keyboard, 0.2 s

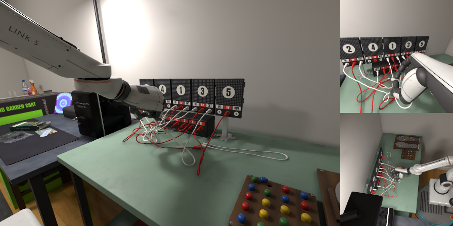R -90 189 629, -5 81 58, 93 -17 31, 0, tips 25 52 155, 27 78 157, 9 64 89, -14 61 80, -31 59 72. Base. Camera 1097, -2 28 96, 100 6 0

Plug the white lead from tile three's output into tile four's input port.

> a8 r3 w21 k1 e9 j3
